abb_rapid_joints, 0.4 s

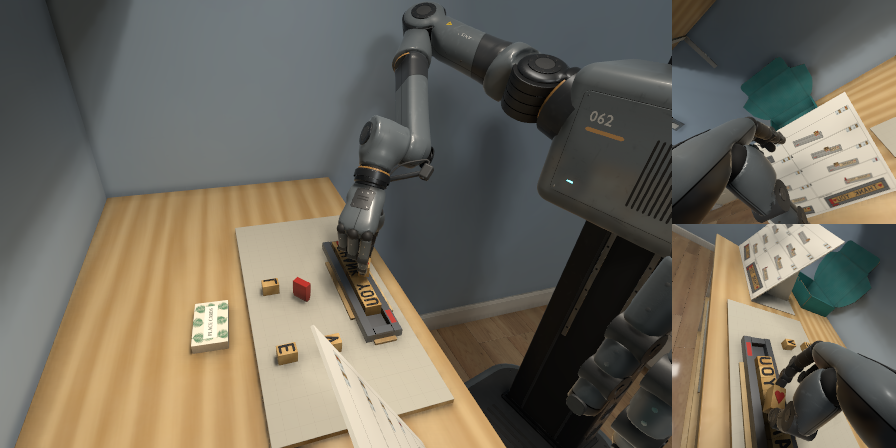R joints 73 105 -101 144 52 -28 38, 445 -223 73, -1 -1 -100, 81 59 -1, 14, tips 17 26 123, 25 66 125, 6 45 64, -13 42 57. L joints 60 71 -27 121 71 -97 55, 558 210 340, 0 0 -100, -100 0 0, 96, tips 17 13 122, 29 -106 123, 6 -107 125, -18 -107 121. Torso joints 594. Base. Camera 794 233 509, -45 -72 -53, -86 51 4
T_ROB_R: MoveAbsJ [73.5,104.9,-100.6,143.6,52.2,-27.9,37.9], vmax, fine, tool0;
T_ROB_R: g_MoveTo 13.6;
T_ROB_R: Set_thumb [16.5,25.6,123.4];
T_ROB_R: Set_index [25.3,66.2,124.7];
T_ROB_R: Set_middle [5.6,45.2,63.5];
T_ROB_R: Set_ring [-13.5,42.1,56.6];
T_ROB_L: MoveAbsJ [60.2,70.9,-27.0,121.5,70.7,-96.9,55.2], vmax, fine, tool0;
T_ROB_L: g_MoveTo 96.0;
T_ROB_L: Set_thumb [16.9,12.7,121.9];
T_ROB_L: Set_index [29.1,-106.0,123.5];
T_ROB_L: Set_middle [5.6,-106.9,124.6];
T_ROB_L: Set_ring [-18.0,-107.0,121.0];
Set_torso [594.0];
Set_base [0.0,0.0,0.0];

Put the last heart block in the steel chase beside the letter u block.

T_ROB_R: MoveAbsJ [103.1,91.1,-134.5,143.5,22.6,-41.9,91.7], vmax, fine, tool0;
T_ROB_R: g_MoveTo 0.0;
T_ROB_R: Set_thumb [18.7,35.7,121.3];
T_ROB_R: Set_index [24.3,56.2,121.8];
T_ROB_R: Set_middle [5.6,45.2,63.4];
T_ROB_R: Set_ring [-13.2,41.3,57.1];
T_ROB_L: MoveAbsJ [59.9,71.0,-27.0,121.6,70.5,-96.7,55.2], vmax, fine, tool0;
Set_torso [595.7];
Set_base [0.0,-0.1,0.0];
